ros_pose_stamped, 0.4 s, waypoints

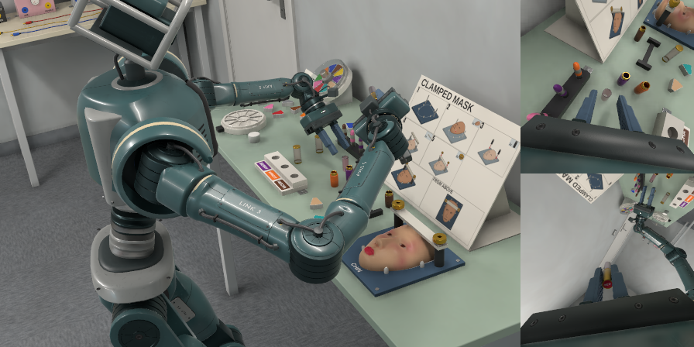R 512 -12 384, 21 98 -1, -73 15 -67, 15. L 534 411 66, 34 -59 -73, -86 -51 1, 36. Base. Camera 64 -1430 1024, 11 87 -47, 98 -18 -11
right_pose: {position: {x: 0.5119, y: -0.0117, z: 0.3837}, orientation: {x: -0.615, y: 0.357, z: 0.215, w: 0.669}}
right_gripper: {position: 0.0151}
left_pose: {position: {x: 0.5339, y: 0.4113, z: 0.0663}, orientation: {x: 0.808, y: -0.461, z: 0.316, w: 0.186}}
left_gripper: {position: 0.0362}
base: {forward: 0.0000, left: 0.0000, turn_left: 0.000}

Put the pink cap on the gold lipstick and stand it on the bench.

right_pose: {position: {x: 0.5117, y: -0.0118, z: 0.3840}, orientation: {x: -0.615, y: 0.356, z: 0.215, w: 0.669}}
right_gripper: {position: 0.0002}
left_pose: {position: {x: 0.5452, y: 0.3902, z: 0.0258}, orientation: {x: 0.806, y: -0.465, z: 0.316, w: 0.187}}
